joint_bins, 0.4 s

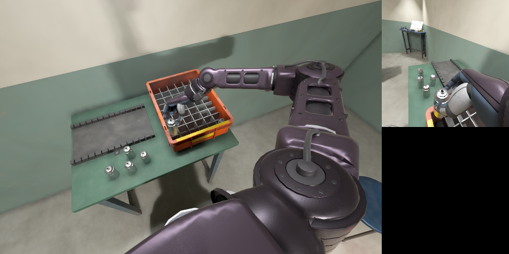R joints 67 70 -85 107 117 -40 -9, 426 -167 203, -32 45 -84, 81 59 1, 16, tips 13 20 104, 12 60 105, 5 37 53, -8 34 48, -18 34 43. Torso joints 773. Base. Head -33 56. Camera 110 -43 662, 47 -30 -83, -55 -84 0

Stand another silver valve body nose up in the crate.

114 122 118 110 143 141 94 5 127 128 128 129 128 127 128 129 127 128 128 128 128 129 127 128 128 128 128 128 128
